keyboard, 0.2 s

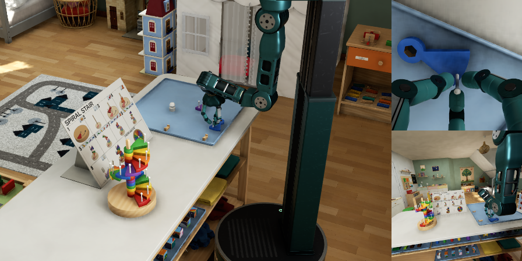R 89 1278 2173, 1 100 0, -53 0 -85, 12, tips 0 -13 153, 14 8 152, -13 7 153. Base. Camera 1327, 0 52 85, 100 -1 0

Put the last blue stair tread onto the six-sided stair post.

> w1 x10 thumb 0 4 0 index -3 -2 0 middle 3 -2 0
